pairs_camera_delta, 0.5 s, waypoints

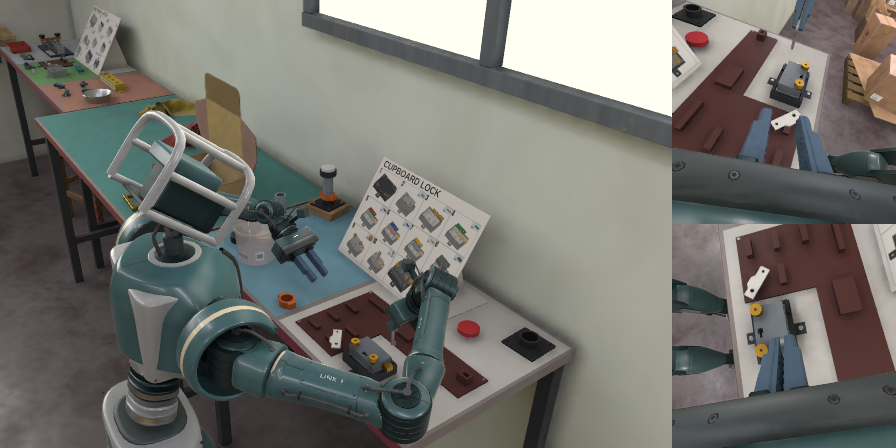R 131 225 1442, -35 49 79, 81 -26 52, 3. L -46 124 1595, 60 74 -30, -70 32 -63, 27. Base. Camera 1024, 2 -88 -48

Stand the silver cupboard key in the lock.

R: position x=-61 y=+13 z=+18 rotation rx=+0.1 ry=+1.1 rz=+0.8 grip=-3 | L: position x=+0 y=+0 z=+0 | base forward=+0 left=+0 turn_left=+0.0
